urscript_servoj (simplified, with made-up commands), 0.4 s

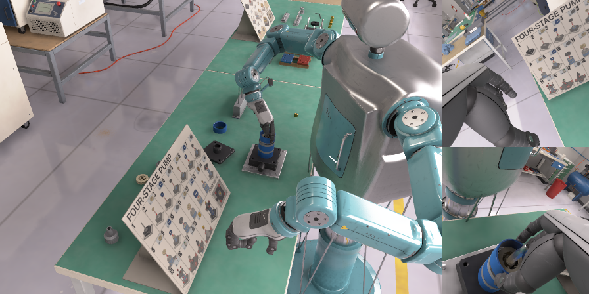R joints 41 74 -56 130 101 -64 -49, 261 -219 928, -17 -1 -98, -8 100 0, 33, tips 15 15 124, 15 82 125, 6 44 63. L joints 64 70 -37 96 88 -76 2, 506 386 1108, -5 -13 -99, -94 34 0, 44, tips 15 -6 124, 15 -87 125, 6 -44 74. Torso joints 338. Base. Camera 683 884 1783, -17 -77 -62, -98 22 0
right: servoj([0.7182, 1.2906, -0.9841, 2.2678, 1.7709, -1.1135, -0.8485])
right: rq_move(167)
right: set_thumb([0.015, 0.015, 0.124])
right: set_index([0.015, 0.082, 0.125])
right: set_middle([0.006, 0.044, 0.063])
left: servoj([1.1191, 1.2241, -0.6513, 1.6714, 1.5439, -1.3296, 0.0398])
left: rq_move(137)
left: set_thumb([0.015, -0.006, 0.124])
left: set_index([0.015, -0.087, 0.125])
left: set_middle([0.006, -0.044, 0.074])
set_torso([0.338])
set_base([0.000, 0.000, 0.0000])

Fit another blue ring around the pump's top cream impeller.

right: servoj([0.7105, 1.2842, -0.9892, 2.2546, 1.7636, -1.1089, -0.8605])
right: rq_move(208)
right: set_thumb([0.016, 0.032, 0.122])
right: set_index([0.016, 0.066, 0.124])
right: set_middle([0.006, 0.044, 0.064])
left: rq_move(138)
left: set_middle([0.006, -0.043, 0.074])
